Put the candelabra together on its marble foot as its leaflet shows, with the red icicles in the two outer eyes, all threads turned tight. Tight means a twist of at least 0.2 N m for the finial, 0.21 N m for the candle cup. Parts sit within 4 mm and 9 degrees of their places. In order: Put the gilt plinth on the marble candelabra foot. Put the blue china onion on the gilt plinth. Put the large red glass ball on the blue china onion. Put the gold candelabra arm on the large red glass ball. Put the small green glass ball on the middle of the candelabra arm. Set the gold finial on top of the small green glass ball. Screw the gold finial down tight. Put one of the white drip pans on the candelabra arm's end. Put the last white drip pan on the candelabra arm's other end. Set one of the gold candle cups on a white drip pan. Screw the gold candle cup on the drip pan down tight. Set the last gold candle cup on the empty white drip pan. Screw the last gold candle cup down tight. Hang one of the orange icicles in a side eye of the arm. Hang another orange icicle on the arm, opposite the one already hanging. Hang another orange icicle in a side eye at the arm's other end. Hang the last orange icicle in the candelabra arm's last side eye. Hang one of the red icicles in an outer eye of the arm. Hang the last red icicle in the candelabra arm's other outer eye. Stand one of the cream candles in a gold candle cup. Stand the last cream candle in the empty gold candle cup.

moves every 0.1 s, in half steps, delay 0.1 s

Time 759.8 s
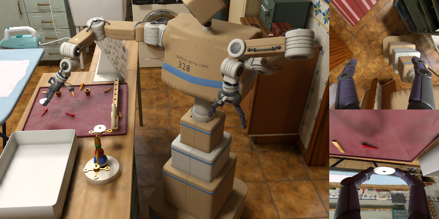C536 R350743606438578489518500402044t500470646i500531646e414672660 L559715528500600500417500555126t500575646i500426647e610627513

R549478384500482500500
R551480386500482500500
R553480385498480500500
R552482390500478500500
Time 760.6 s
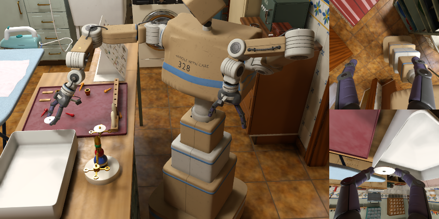C536 R371736558444578472545500411044t500470646i500531646e415668628 L559715528500600500417500555126t500575646i500426647e609627513

R568482394500474500500
R569482398500474500500
R575482399498472500500e534488429
R578480402498470502500e535492434
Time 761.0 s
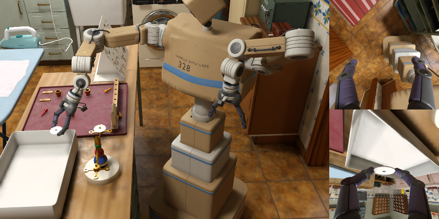C536 R385733535451578462561500421044t500470646i500531646e421666613 L559716528500600500417500555126t500575646i500426647e609627513

R581480407498470502500e538492437
R585482410498468502500e540494439
R587482416500468502500e543498442
R591480417498466500500e545498444
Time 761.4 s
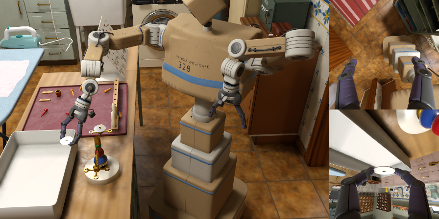C536 R402730515459577452577500436044t500470646i500531646e429665601 L559715528500600500417500555126t500575646i500426647e609627513

R595484418498464500500
R590488423498466502500
R585496428498468502500
R575504436498472500500
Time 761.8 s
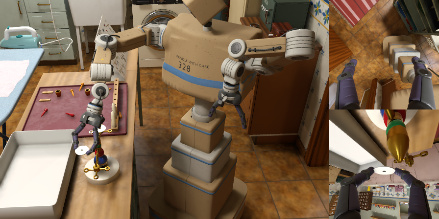C536 R419728500470577444589500454044t500470646i500531646e437665593 L559716528500600500417500555126t500575646i500426647e609627513

R554512456498480500500
R531518478498490500500
R514512493
R504504501500498500500
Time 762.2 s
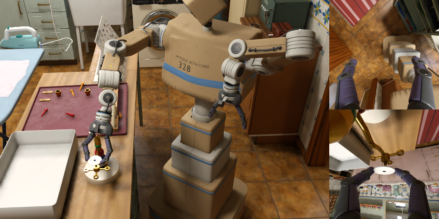C536 R431731489479577440595500467044t500470646i500531646e446667586 L560716527500600500417500555126t500575646i500426647e610627513

hold
hold
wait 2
R499496506
R498498510
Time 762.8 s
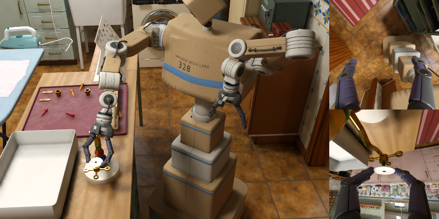C536 R431732488480577439595500468044t500470646i500531646e446668585 L560716527500600500417500555126t500575646i500426647e610627513

hold
R499498506
hold
hold
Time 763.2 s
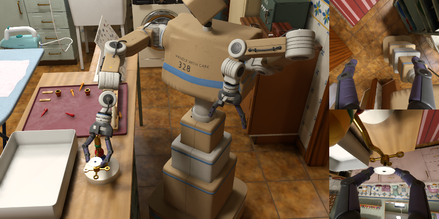C536 R431732489480577439595500468044t500470646i500531646e445668586 L560716527500600500417500555126t500575646i500426647e610627513

hold
R501502504
R503506505
R501506504
R501502504
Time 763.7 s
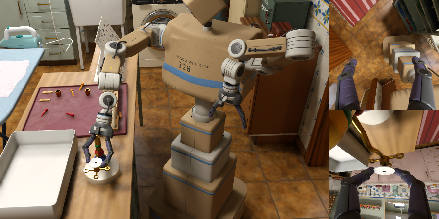C536 R431733489480577439595500468044t500470646i500531646e446669586 L560716527500600500417500555126t500575646i500426647e610627513

R501502504
R501502504
R499502504
R501502504
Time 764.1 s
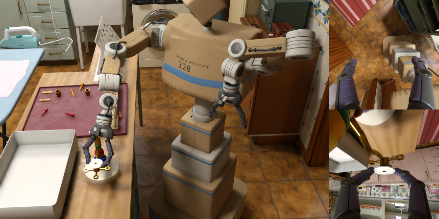C536 R431734489480577439595500468044t500470646i500531646e446670586 L560716527500600500417500555126t500575646i500426647e610627513

R501502504
R501504504
R501506504
R501506504
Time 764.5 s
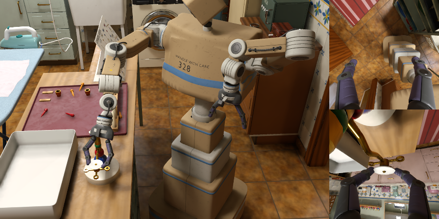C536 R431735489480577439595500468044t500470646i500531646e446670586 L560716527500600500417500555126t500575646i500426647e610627513

R501504504
R499504504
hold
hold
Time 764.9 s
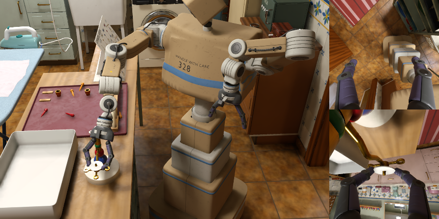C536 R431737489480577439595500468044t500470646i500531646e446671586 L560716527500600500417500555126t500575646i500426647e610627513

hold
R501498504t500505499i500493499
Rt500501500i500499500
Rt500498500i500502500
Rt500496500i500504500
Rt500492500i500508500
Rt500492500
Rt500495500i500505500
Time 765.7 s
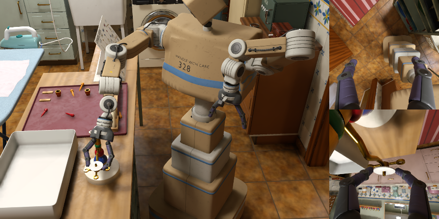C536 R431737489480577439595500468056t500464646i500536646e446671586 L560716527500600500417500555126t500575646i500426647e610627513

hold
R502484509
R505466515
R503448535500496500500t500512500i500488500
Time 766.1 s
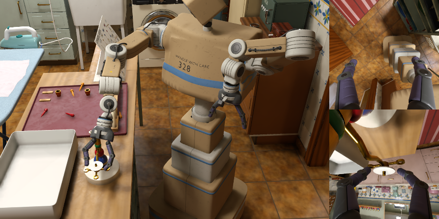C536 R431735489480577439595500468062t500460646i500539646e444669587 L560716527500600500417500555126t500575646i500426647e610627513

R497440561500490500500t500503500i500495500
R489438588498482500500t500504500e417456582
R485446609498474500500t500505500i500495500
R480456621498470500500t500505500
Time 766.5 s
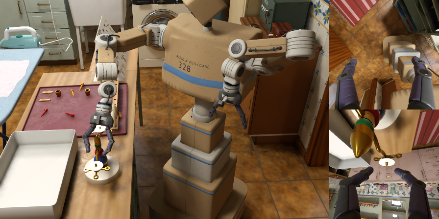C536 R430724502484576437597501477051t500466646i500533646e428661603 L560716527500600500417500555126t500575646i500426647e610627513

R479458624498468500500t500505500
R480464623498470498500t500503499i500497499
R479470626500470498500t500507498i500491498
R481480625504474499500t500502500i500497500
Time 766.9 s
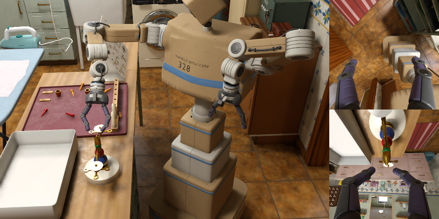C536 R427717524496575433600501495040t500471646i500528646e417660624 L559716528500600500417500555126t500575646i500426647e610627513

R481490625508478500500t500499501i500501501
R483502625513482499500
R483514625515486499500
R486526624516490499500t500499500i500501500
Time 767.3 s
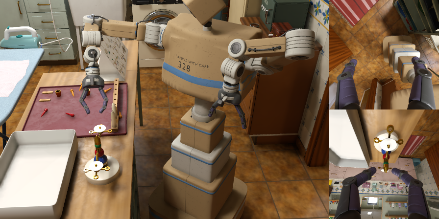C536 R423715550506577437599501510037t500473646i500526647e413661648 L559715528500600500417500555126t500575646i500426647e610627513

R487534620520494502500
R487542618522496503500
R485548616524498503500
R484548613526500503500
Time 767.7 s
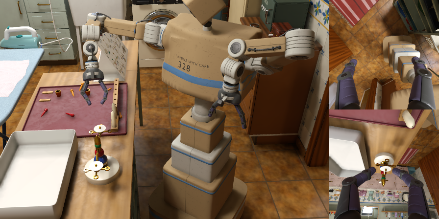C536 R419722575507584447599501515039t500472646i500527647e415665666 L559715528500600500417500555126t500575646i500426647e609627513

R482546613526500503500
R480546614524498503500
R475544615522494503500
R473536607522494503500
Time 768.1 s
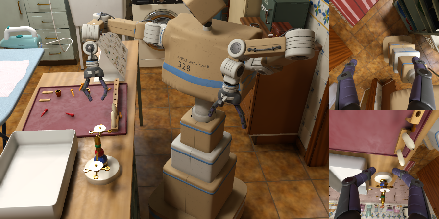C536 R415732599505592461599501515039t500472646i500527647e420670678 L559715528500600500417500555126t500575646i500426647e609627513

R474530593520494502500
R476524583516492503500
R474522584516490503500
R465524595518490504500
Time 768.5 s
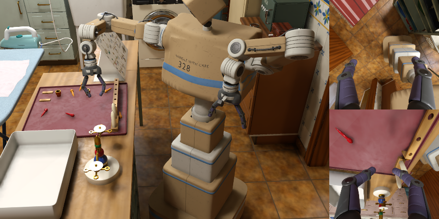C536 R409740619506596473598500521039t500472646i500527647e424673686 L559715528500600500417500555126t500575646i500426647e609627513

R460524600517488506500
R457524607517484506500e519476525
R454522609517484506500e516466520
R454524611517484508500e514464513
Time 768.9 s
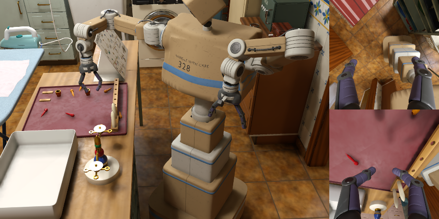C536 R401745640505599484596500530039t500472646i500527647e428670692 L559715528500600500417500555126t500575646i500426647e609627513

R453526606517482508500e507464504
R457526595515484507500e502470498
R464526580513488507500e499482496
R478522553507492506500
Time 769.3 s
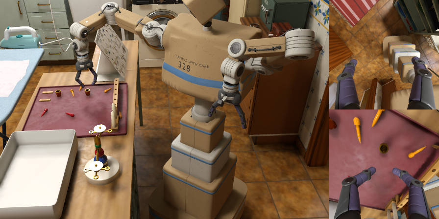C536 R390752664502600497591499542039t500472646i500527647e430662693 L559715528500600500417500555126t500575646i500426647e609627513

R490516528505496505500
R497506512
hold
hold
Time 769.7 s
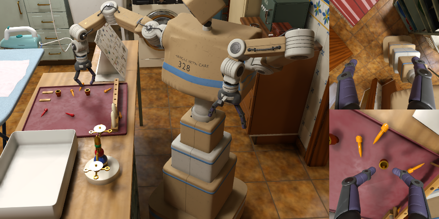C536 R387755670500600500590500544039t500472646i500527647e430662693 L559715528500600500417500555126t500575646i500426647e610627513

hold
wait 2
R505496497
R505496495
hold
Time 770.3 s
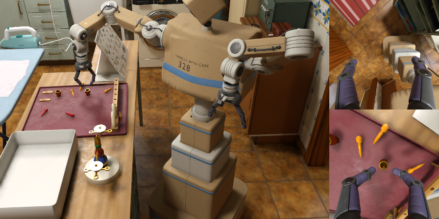C536 R387755669500600500590500544039t500472646i500527647e430662693 L559715528500600500417500555126t500575646i500426647e609627513

hold
hold
R502516502
R502534502500498500500
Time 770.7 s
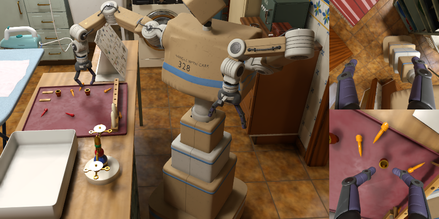C536 R387756669500600500590500544039t500472646i500527647e430662693 L559715528500600500417500555126t500575646i500426647e609627513

R502542502
R502540500t500505500i500495500
R502532500
R502520500t500505500i500495500
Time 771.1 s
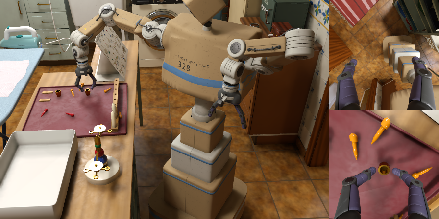C536 R387765669500600500589500545032t500475646i500524647e427666691 L559715528500600500417500555126t500575646i500426647e609627513

R502508502t500505500i500495500
Rt500505500i500495500
Rt500505500i500495500
Rt500504498i500494498
R504498499t500510496i500485494
Rt500515493i500477490
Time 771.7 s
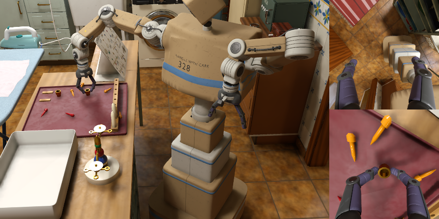C536 R387767669500600500589500545025t500479647i500521647e427666690 L559715528500600500417500555126t500575646i500426647e609627513

R504494501t500516494i500476490
R502474500t500517493
R498454498500498500500t500516494
R478450477500486500500
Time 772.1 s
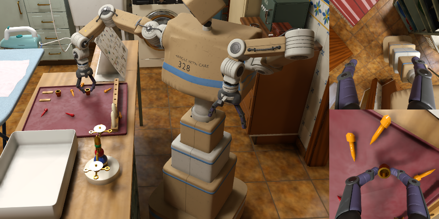C536 R387764669500600500589500545023t500480646i500520646e428664691 L559715528500600500417500555126t500575646i500426647e609627513

R459460452500476500500
R451480440502470500500
R455498443502470500500
R460508446502472500500
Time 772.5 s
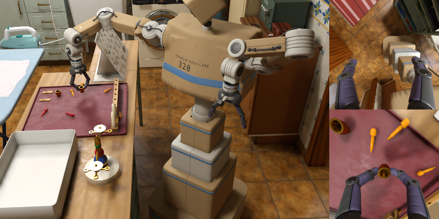C536 R379758660500600501580500559023t500480646i500520646e422672682 L559715528500600500417500555126t500575646i500426647e609627513

R469504442502472502500e467536436
R482492433500470502500e472508439
R488480424500468502500e476490440
R500472414502468502500e480478442
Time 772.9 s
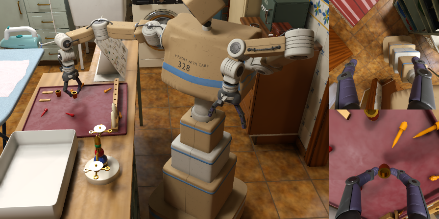C536 R373759649500600500568500573023t500480646i500520646e417677673 L559715528500600500417500555126t500575646i500426647e609627513

R519458404502466502500e486466452
R538446398500468500500e489454457
R554438401500470500500e495448458
R561434405498474498500e497444458
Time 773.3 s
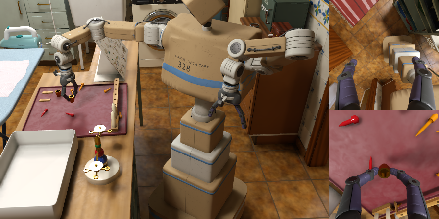C536 R375752629499600501549500587023t500480646i500520646e414670663 L559716528500600500416500555126t500575646i500426647e610627513

R566436412498476498500e499444455
R569434408498476498500e503440447
R570436411498478498500e509434440
R569440408499478496500e513438431
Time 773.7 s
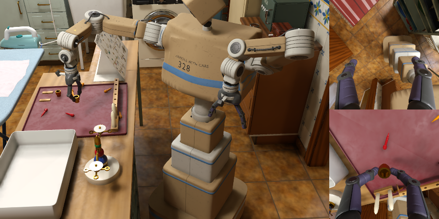C536 R388739610499600500532500595023t500480646i500520646e414658654 L559715528500600500417500555126t500575646i500426647e609627513

R569444406499478496500e518440424
R570446403498476498500e522448415
R568452402500476498500e527458414
R567458398500476498500e533470405
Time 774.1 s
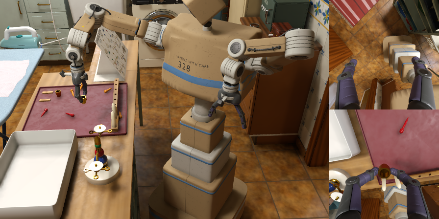C536 R402728591500600500516500599023t500480646i500520646e418646640 L559715528500600500417500555126t500575646i500426647e609627513

R566468393498476498500e544468399
R562476393498476500500e553474397
R561484388498474500500e558488392
R556498391498474500500
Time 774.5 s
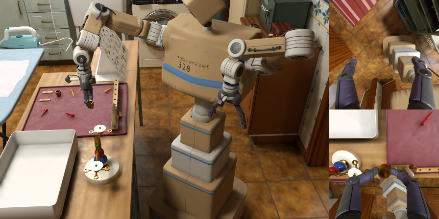C536 R416721565500600501496499600023t500480646i500520646e430638614 L559715528500600500417500555126t500575646i500426647e609627513

R550510402498478500500
R539518424498482502500
R524524454498490502500
R513522478498494500500
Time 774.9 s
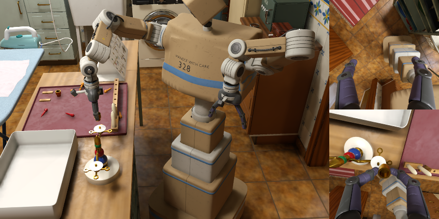C536 R426723546500600501481499598023t500480646i500520646e440642599 L560716527500600500417500555126t500575646i500426647e609627513

hold
hold
hold
hold
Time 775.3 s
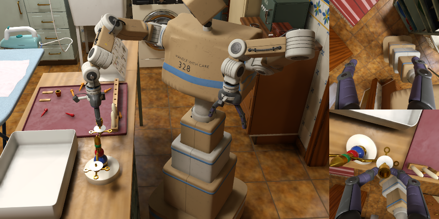C536 R427726545501600500480500598023t500480646i500520646e440643597 L559716528500600500417500555126t500575646i500426647e610627513

hold
R501498504
R501498506
R501498506
hold
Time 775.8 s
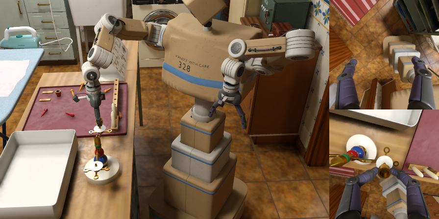C536 R426726545501600500480500598023t500480646i500520646e440643598 L559716527500600500417500555126t500575646i500426647e610627513

hold
R501498504
R499502504
R497506503500500502500
R498506502
R502504502
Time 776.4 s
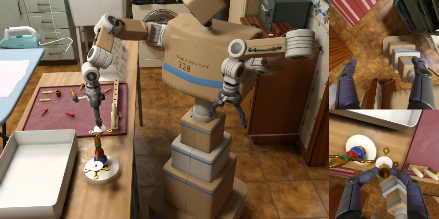C536 R426727545500600500480500598023t500480646i500520646e439644598 L559716528500600500417500555126t500575646i500426647e610627513

R502502502
R501502504
R501502504
R501502504
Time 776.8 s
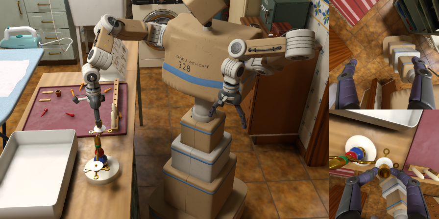C536 R426728545500600500480500598023t500480646i500520646e439645598 L559716528500600500417500555126t500575646i500426647e610627513

R502502502
R502502502
hold
hold
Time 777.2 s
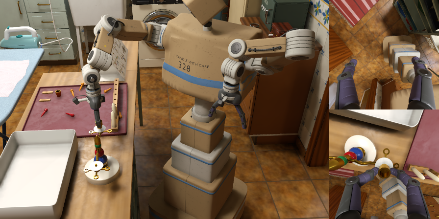C536 R426729545500600500480500598023t500480646i500520646e439645598 L559716528500600500417500555126t500575646i500426647e610627513

R501496504500544500500
R501498504500590500500
R501498504500612500500
R501498504500612500500e501510494
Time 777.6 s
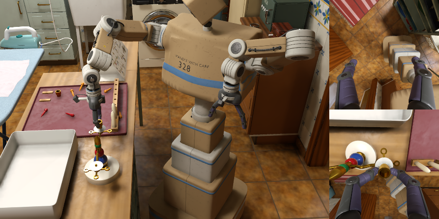C536 R426729545500600500520500598023t500480646i500520646e438648598 L559716528500600500417500555126t500575646i500426647e610627513

R501498504500610500500e503502497
R501496504500610500500e503502497
R501498504500612500500e503502497
R501498504500614500500e505498497
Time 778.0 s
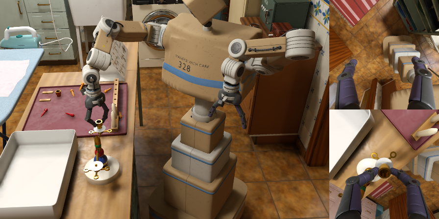C536 R426729545500600500584500554023t500481645i500520646e437648598 L559716528500600500417500555126t500575646i500426647e610627513

R501496504500612500500
R501498504500610500500e503504495
R501498504500612500500e505498495
R503496505500612500500
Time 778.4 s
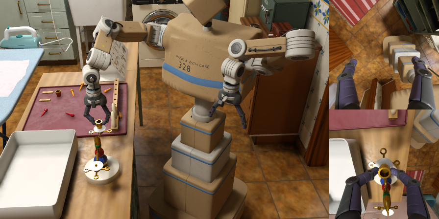C536 R426729545500600500597500477023t500481645i500520646e437647598 L559716528500600500417500555126t500575646i500426647e610627513

R503498505500610500500e501506494
R501498504500610500500e506502493
R502496502500614500500e506502493
R502498502500612500500e506502493
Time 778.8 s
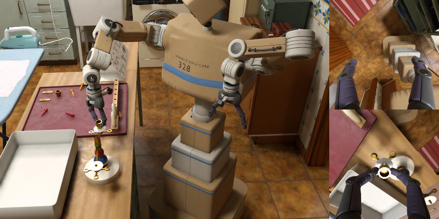C536 R426729545500600500552500414023t500481646i500520646e437648598 L559716528500600500417500555126t500575646i500426647e610627513

R502498502500612500500e506502493
R502496502500612500500e505500495
R502498502500612500500
R502498502500612500500e504506493
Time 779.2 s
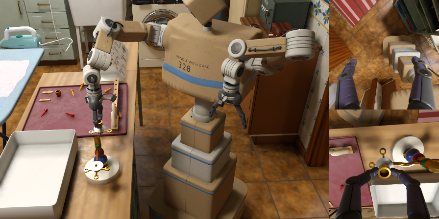C536 R426729545500600500483500401023t500480646i500520646e437647598 L560716528500600500417500555126t500575646i500426647e610627513

R502498502500612500500
R502498502500606500500t500512496i500481493
R501498504500568500500t500504499i500493498
Rt500499500i500501500
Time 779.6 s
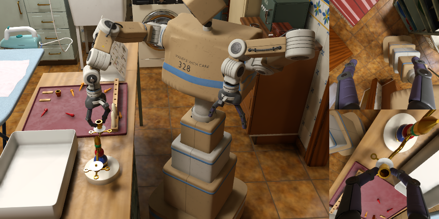C536 R426729545500600500418500442023t500480646i500520646e437649597 L559716528500600500417500555126t500575646i500426647e609627513

Rt500497500i500503500
Rt500496500i500504500
hold
R502498502
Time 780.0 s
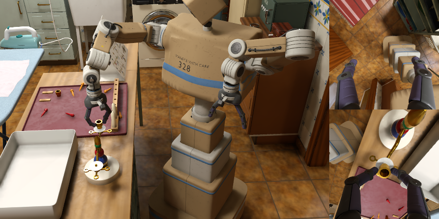C536 R426729545500600500412500452030t500476646i500524646e437650597 L559716528500600500417500555126t500575646i500426647e609627513

Rt500498500
Ri500501500
hold
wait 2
R501496504500456500500
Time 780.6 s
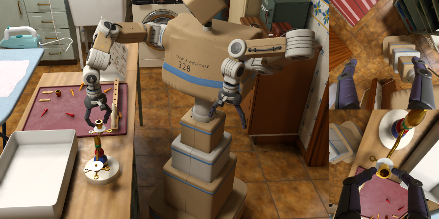C536 R426729545500600500412500452035t500474646i500525646e437650597 L559716528500600500417500555126t500575646i500426647e609627513

R501496504500410500500e508486500
R501498504500390500500
R501498504500388500500
R501496504500388500500e510482502
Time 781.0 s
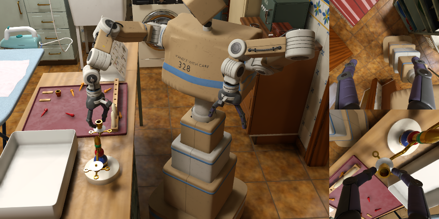C536 R426729545500600500456500410035t500474646i500525646e438647598 L559716528500600500417500555126t500575646i500426647e610627513

R501496504498386500500
R501496504500388500500e507494497
R501498504500386500500e504506493
R502498502500386500500
